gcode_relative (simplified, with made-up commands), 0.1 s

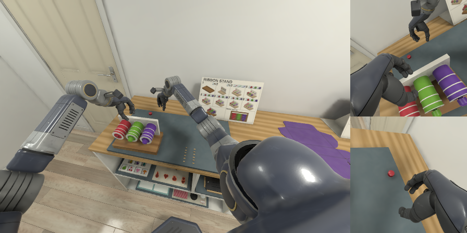R 692 -317 137, -7 11 -99, 99 -7 -8, 40, tips 15 19 125, 24 74 125, 6 75 125, -10 40 66, -22 39 59. L 607 -91 235, -12 -12 -98, -72 70 0, 38, tips 15 -21 124, 23 -74 126, 6 -74 125, -10 -41 66, -22 -39 60. Base. Head -33 42. Camera 106 -47 634, 62 -40 -68, -54 -84 0

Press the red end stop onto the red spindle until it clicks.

T1 G91 G1 X11.1 Y14.5 Z-9.6 A-1.2 B-0.6 C-3.1 S39.5
T2 G91 G1 X0.0 Y0.0 Z0.0 A0.0 B0.0 C0.0 S37.9
